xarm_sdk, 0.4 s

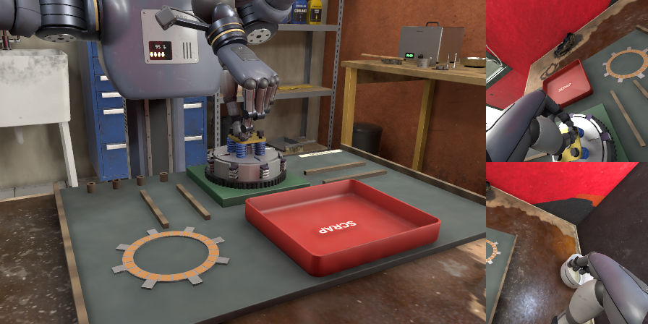R 461 -346 297, 0 0 -100, 92 -39 0, 96, tips 15 -12 123, 21 106 124, 4 106 125, -13 107 122, -28 104 102. L 468 26 109, 1 -1 -100, -97 -26 0, 0, tips 15 -35 124, 18 -55 126, 6 -45 63, -10 -43 56, -22 -42 51. Camera 1060 -233 268, -87 38 -31, 40 92 2
right.set_servo_cartesian([460.6, -345.8, 296.5, 179.9, 0.0, 67.3])
right.set_gripper_position(850)
right.move_thumb(15.0, -12.0, 123.1)
right.move_index(21.1, 105.6, 124.2)
right.move_middle(4.0, 106.3, 125.3)
right.move_ring(-12.5, 106.7, 121.6)
right.move_little(-28.1, 104.4, 102.2)
left.set_servo_cartesian([467.8, 25.6, 109.3, -179.8, -0.5, -74.8])
left.set_gripper_position(0)
left.move_thumb(15.1, -35.2, 124.0)
left.move_index(17.7, -54.6, 125.8)
left.move_middle(6.2, -45.1, 62.5)
left.move_ring(-10.1, -42.6, 55.8)
left.move_little(-21.9, -41.9, 51.0)

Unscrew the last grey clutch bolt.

right.set_servo_cartesian([461.0, -345.9, 296.7, 179.9, 0.0, 67.3])
left.set_servo_cartesian([468.0, 26.1, 108.5, -180.0, -0.3, -23.3])
left.move_thumb(18.3, -49.2, 119.8)
left.move_index(19.0, -40.5, 119.8)
left.move_middle(6.2, -44.6, 62.8)
left.move_ring(-10.2, -42.8, 55.4)
left.move_little(-21.3, -41.5, 51.0)
